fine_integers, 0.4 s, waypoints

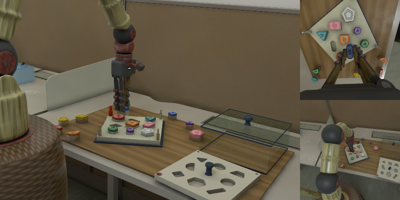R 541 209 119, -1 -1 -100, -94 -33 1, 23. Base. Camera -144 -891 564, 57 76 -31, 81 -58 4
54053,20921,11922,25539,-18106,-19,2263,0,0,0

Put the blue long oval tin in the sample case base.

60767,23433,8241,25662,-18026,56,1684,17,-10,-1
